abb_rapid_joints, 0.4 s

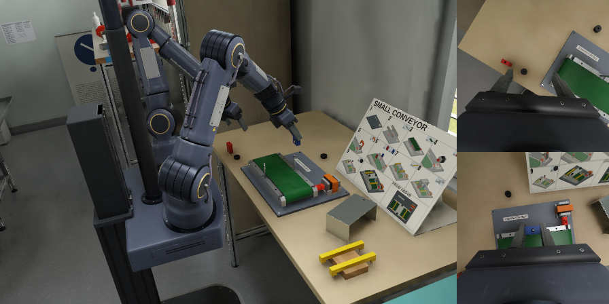R joints -46 42 -8 98 -48 40 -107, 496 50 192, 49 -2 -87, 0 -100 2, 29. L joints -21 -1 -16 142 109 -37 89, 338 271 175, 40 23 -89, 50 -87 0, 82. Torso joints 577. Base. Camera -4 -1047 789, 19 86 -47, 96 -27 -11
T_ROB_R: MoveAbsJ [-46.4,42.3,-8.3,97.7,-48.1,39.9,-107.0], vmax, fine, tool0;
T_ROB_R: g_MoveTo 28.8;
T_ROB_L: MoveAbsJ [-21.0,-1.4,-16.0,142.3,109.4,-36.5,88.9], vmax, fine, tool0;
T_ROB_L: g_MoveTo 82.2;
Set_torso [577.2];
Set_base [0.0,0.0,0.0];

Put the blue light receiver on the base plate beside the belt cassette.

T_ROB_R: g_MoveTo 0.0;
Set_base [-3.1,-18.8,3.3];
